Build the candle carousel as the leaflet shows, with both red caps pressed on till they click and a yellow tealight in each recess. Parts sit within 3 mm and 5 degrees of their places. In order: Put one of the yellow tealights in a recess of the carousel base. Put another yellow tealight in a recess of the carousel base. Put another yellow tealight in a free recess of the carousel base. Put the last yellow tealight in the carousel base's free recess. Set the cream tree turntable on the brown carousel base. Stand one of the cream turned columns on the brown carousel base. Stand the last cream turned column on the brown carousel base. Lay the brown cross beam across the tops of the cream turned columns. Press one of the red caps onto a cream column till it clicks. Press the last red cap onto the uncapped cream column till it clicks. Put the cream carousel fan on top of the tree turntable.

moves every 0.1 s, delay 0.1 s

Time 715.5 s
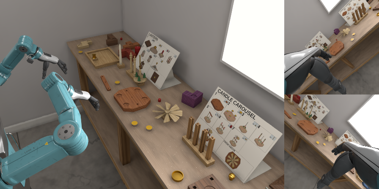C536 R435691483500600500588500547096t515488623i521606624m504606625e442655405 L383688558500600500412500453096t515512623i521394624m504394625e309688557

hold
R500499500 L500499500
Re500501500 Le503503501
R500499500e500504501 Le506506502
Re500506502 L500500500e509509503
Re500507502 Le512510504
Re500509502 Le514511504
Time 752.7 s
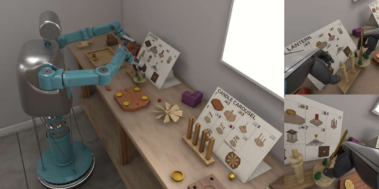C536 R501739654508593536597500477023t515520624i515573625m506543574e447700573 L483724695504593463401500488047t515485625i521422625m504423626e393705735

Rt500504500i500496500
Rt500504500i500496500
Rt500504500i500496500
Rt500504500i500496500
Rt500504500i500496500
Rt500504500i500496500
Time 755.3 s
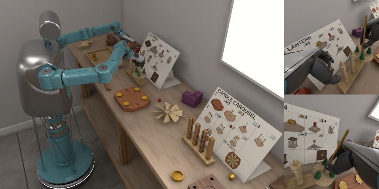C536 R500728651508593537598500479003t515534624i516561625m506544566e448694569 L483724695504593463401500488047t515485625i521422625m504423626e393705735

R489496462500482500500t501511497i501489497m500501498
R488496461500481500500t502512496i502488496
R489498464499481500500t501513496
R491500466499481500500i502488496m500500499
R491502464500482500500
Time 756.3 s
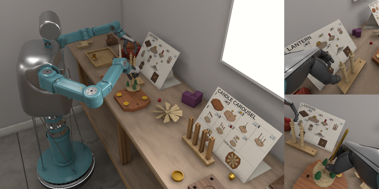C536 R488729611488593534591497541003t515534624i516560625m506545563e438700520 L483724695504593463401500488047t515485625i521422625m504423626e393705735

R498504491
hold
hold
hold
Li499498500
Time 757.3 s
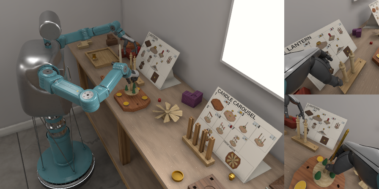C536 R486731605485593533588497547003t515534624i516560625m506545563e435701516 L483724695504593463401500488058t515499626i518405627m505446605e393705735

hold
Lm500501494
Li500499500m500500495
hold
hold
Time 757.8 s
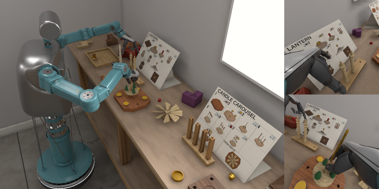C536 R486731605485593533588497547003t515534624i516560625m506545563e435701516 L483724695504593463401500488071t515512623i516395623m506457577e393705735

hold
hold
hold
Rt503512496
hold
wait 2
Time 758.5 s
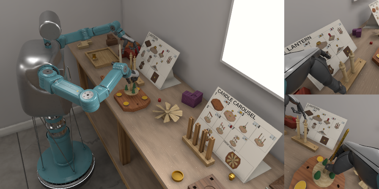C536 R486731605485593533588497547003t516534624i516560625m506545563e435701516 L483724695504593463401500488072t515512623i516394623m506457574e393705735

hold
hold
hold
Rt500512497
hold
hold
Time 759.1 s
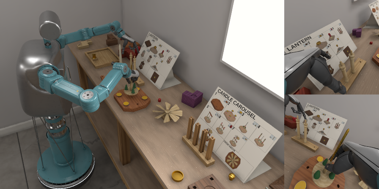C536 R486731605485593533588497547003t517534624i516560625m506545563e435701516 L483724695504593463401500488072t515512623i516394623m506457574e393705735

hold
hold
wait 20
Rt500512496
hold
hold
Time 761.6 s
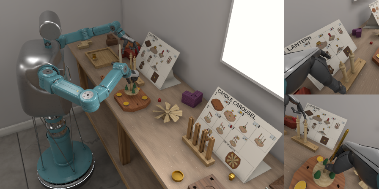C536 R486731605485593533588497547003t516534625i516560625m506545563e435701516 L483724695504593463401500488072t515512623i516394623m506457574e393705735

hold
hold
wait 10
R500504499
R500508499500499499500
R500510499
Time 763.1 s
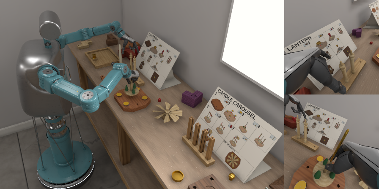C536 R486732605485593533588497547003t516534624i516560625m506545563e435701515 L483724695504593463401500488072t515512623i516394623m506457574e393705735

R500510499500500500500
R500511500
R500511500
R500508500
hold
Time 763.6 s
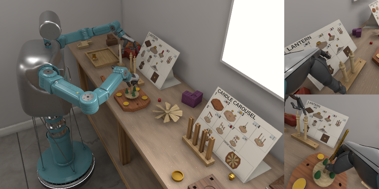C536 R486738605486593533588497547003t516534624i516560625m506545563e435704515 L483724695504593463401500488072t515512623i516394623m506457574e393705735

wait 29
Rt500512496
Rt500506498i501494498
Rt500499500i500501500
hold
Rt500498500i500501500
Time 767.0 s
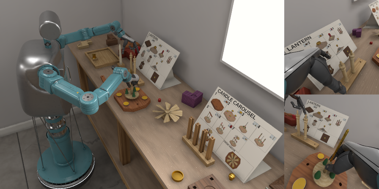C536 R486738605486593533588497547005t515533624i516561625m506545563e435704515 L483724695504593463401500488072t515512623i516394623m506457574e393705735

Rt500498500i500502500
Rt500497500i500503500
Rt500491500i499509500m500500502
Rt500490500i499509500m500499507
Ri500507500m500499505
Rm500499508
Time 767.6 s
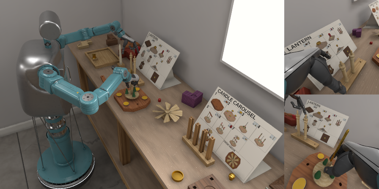C536 R486738605486593533588497547019t515524625i515571625m506544567e435704515 L483724695504593463401500488072t515512623i516394623m506457574e393705735

hold
Rm500500505
hold
hold
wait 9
R502488496 L499500500500499500500t500488502i500512502
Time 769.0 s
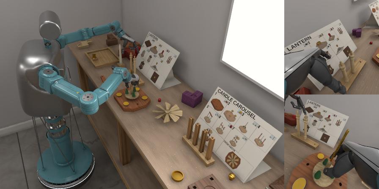C536 R486738605486593533588497547022t515521624i515573626m506544574e435704515 L483724695504593463401500488072t515512623i516394623m506457574e393705735

R504475492 Lt500483502i500518502
R505467488 L499500500t500483501i500517501
R505464488 Lt500488500i500513500
R505460489 Lt500488500i500513500
R505457491 L500500499500500499500t500486500i500513500
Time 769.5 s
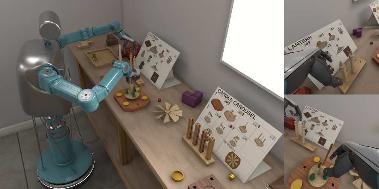C536 R488724600486593533588496547022t515521624i515573626m506544574e434699514 L483724695504593463401500487042t516493624i516415625m506457574e393705736

R505452493 Lt500494500i500502500
R504449497500500501500 Lt500492499i500505499m500500498
R504454511 Lt500499500i500503500m501500500
R504465528 Lt500498500m500500501
R503485543499501501500 L500500501t500499500m500500501
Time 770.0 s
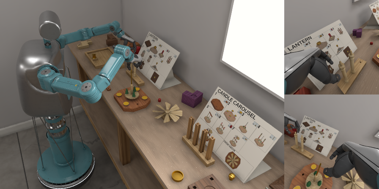C536 R491699601485593534588497547022t515521624i515573626m506544574e437689519 L483724695505593463401501487025t515481624i516426625m506457573e392705736

R502503551 Lt500493499i500506499m500500498
R501513553 Lt500499500i500501500m500499500
R501515553 Lt500495499i500505499m500500499
R501516553 Lt500502501i500497501m500500501
R501515554501500501500 Lm500500501
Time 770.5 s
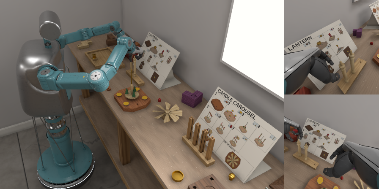C536 R492702628484593533588499547022t515521624i515573626m506544574e446686539 L483724695505593463401501487019t516477624i516430625m506456573e392705736

R501516554
R501516554500501500500
R501516553
R501514551
R501512543
